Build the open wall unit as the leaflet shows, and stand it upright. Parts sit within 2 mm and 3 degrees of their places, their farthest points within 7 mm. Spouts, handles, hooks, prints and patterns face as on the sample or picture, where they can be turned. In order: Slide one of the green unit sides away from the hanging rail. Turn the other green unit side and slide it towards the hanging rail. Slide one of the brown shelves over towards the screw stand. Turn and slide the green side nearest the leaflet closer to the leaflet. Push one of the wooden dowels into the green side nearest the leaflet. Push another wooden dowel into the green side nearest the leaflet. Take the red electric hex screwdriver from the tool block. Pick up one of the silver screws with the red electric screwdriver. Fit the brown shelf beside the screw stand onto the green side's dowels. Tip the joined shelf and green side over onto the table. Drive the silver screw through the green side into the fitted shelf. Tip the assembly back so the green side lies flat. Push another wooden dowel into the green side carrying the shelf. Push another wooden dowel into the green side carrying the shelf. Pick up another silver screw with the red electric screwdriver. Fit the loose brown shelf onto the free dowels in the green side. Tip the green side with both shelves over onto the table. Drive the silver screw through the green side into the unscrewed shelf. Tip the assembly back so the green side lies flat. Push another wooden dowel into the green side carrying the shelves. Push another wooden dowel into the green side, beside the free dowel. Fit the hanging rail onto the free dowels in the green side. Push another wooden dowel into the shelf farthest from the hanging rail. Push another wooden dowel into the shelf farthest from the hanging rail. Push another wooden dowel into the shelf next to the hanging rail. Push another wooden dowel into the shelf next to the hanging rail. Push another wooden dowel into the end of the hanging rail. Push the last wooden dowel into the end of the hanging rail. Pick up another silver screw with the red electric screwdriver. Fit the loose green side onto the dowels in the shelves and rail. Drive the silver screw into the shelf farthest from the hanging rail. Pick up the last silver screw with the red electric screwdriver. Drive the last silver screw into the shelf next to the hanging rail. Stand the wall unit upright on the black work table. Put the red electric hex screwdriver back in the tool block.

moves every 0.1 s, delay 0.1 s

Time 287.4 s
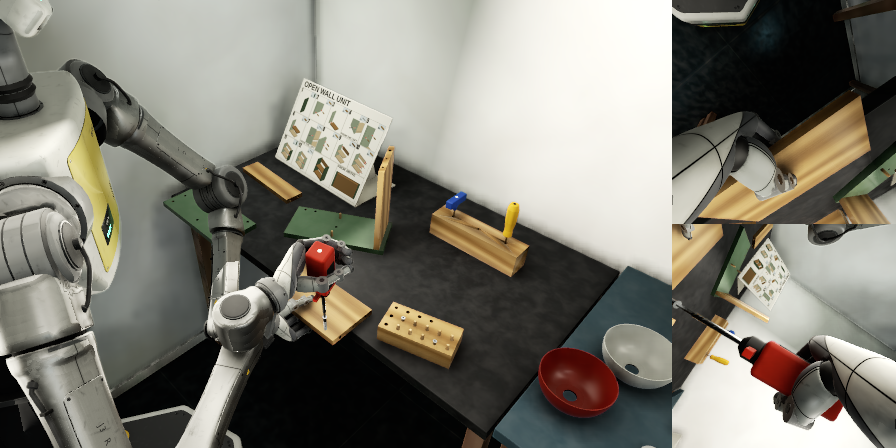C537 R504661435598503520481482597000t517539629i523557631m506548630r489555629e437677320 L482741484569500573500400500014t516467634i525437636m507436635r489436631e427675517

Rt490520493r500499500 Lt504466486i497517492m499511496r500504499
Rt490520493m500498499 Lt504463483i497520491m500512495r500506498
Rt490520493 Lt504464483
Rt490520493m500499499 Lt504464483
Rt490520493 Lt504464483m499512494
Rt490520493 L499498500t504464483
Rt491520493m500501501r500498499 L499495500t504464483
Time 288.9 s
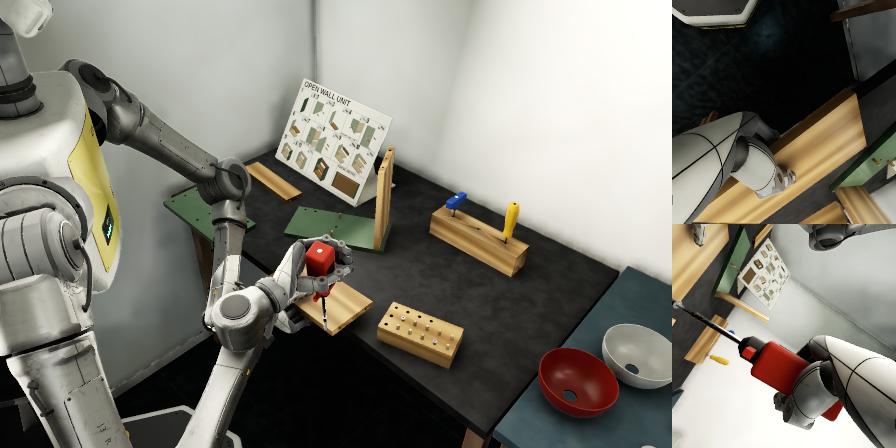C537 R504661435598503520481482597000t517539629i523557631m506549630r488556629e437677320 L482734484570501572500400501010t516463634i524437635m506437635r488437631e429672520

Rt490520493 Lt502465484
Rt490520493 Lt502465484
Rt490520493 Lt502465484
Rt490520493 L499496502500500498500t502465484
Rt490520493r500498499 L500491507499498496500t502465484
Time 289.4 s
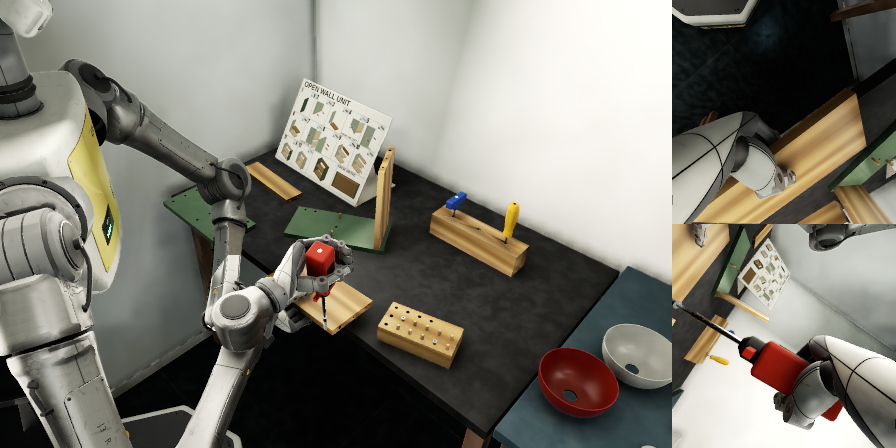C537 R504661435598503520481482597000t517539629i523557631m506549630r488556629e437677320 L482733485570500572500400500010t516463634i524437635m506437635r488437631e429672520

Rt490520493 L500485513497497493500t502465484
Rt490520493 L501479519495495490500t502465484
Rt490520493r500499500 L502474524495494487500t501465484
Rt490520493 L502471527495493485500t501465484
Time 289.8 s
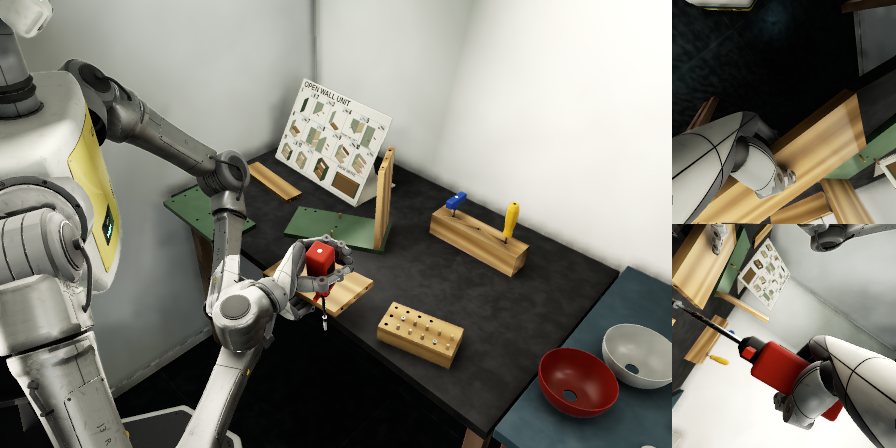C537 R504661435598503520481482597000t517539629i523557631m506549630r488555629e437677320 L483726491565496576488401506010t516463634i524437635m506437635r488437631e428670526

Rt490520493i499488495 L502470530494493484500t501465484r500506498
Rt490520493 L503470531494493484500t501465484
Rt490520493 L504472532494493484500t501465484
Rt490520493i499489496r500498499 L504473534493494484500t501465484e491484527
